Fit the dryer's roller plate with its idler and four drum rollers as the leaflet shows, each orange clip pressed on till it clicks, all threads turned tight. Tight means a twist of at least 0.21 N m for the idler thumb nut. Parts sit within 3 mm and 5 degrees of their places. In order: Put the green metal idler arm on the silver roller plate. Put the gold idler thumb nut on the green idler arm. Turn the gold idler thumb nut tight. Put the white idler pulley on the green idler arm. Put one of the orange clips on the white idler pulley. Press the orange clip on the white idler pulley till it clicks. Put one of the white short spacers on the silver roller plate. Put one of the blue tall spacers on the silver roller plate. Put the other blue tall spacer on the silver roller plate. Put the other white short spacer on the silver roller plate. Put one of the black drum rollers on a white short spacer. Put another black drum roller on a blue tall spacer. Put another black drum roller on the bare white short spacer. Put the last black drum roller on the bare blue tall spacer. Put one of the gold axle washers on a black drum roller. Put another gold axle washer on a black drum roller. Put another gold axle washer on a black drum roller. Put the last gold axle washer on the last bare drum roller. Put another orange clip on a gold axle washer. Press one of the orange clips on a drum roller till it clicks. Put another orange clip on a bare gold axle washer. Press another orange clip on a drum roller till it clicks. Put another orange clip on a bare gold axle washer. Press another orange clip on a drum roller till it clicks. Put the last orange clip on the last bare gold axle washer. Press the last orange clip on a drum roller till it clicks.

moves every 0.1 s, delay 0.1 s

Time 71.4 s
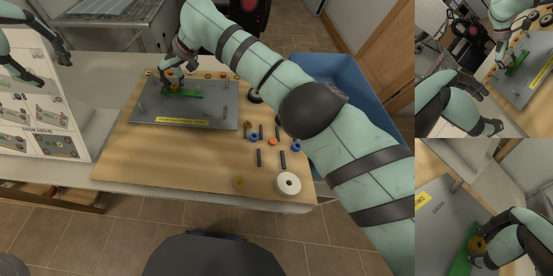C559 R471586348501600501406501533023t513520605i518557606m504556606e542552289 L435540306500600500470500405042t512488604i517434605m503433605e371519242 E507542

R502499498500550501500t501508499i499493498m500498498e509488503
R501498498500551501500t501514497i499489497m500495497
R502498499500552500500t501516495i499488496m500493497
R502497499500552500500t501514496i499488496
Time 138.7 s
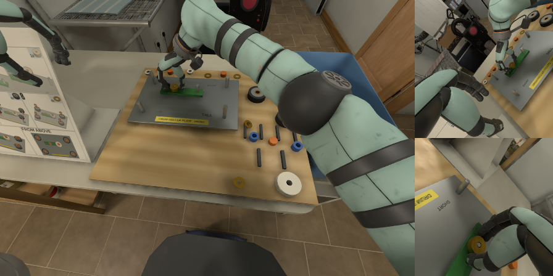C559 R471586348500600500401500515032t513517605i518561605m504562606e536547288 L435539306500600500470500405042t512488604i517434605m503433605e371519241 E507542

hold
R502498497t499505500i500496500m500495500
R502498497500503500500i500495500m500494500
R502498498500519499500t500505500m500494500
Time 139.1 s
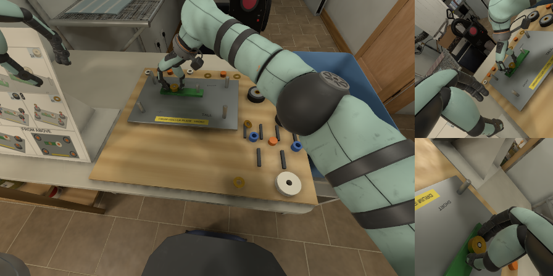C559 R470586348500600500401500513030t513518605i518560605m504561606e537547288 L435539306500600500470500405042t512488604i517434605m503433605e371519241 E507542

R502498498500536500500t500500499i500495500m500494500e534493507
R501498497501545501500t500499500i499500500m500494500
R501498497500549501500t501508498i499495498m500497498
R501498498500551501500t502519495i499489496m500494496
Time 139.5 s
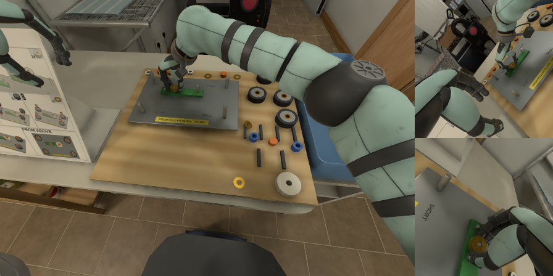C559 R471587348501600500418501557023t512520604i518557606m504555606e548543290 L435540306500600500470500405042t512488604i517434605m503433605e371519241 E507542

R501498499500552500500t503528490i499482494m500490495
R501498499500552500500m500488495
R502497499501551500500i499483494
R502497499501537499500
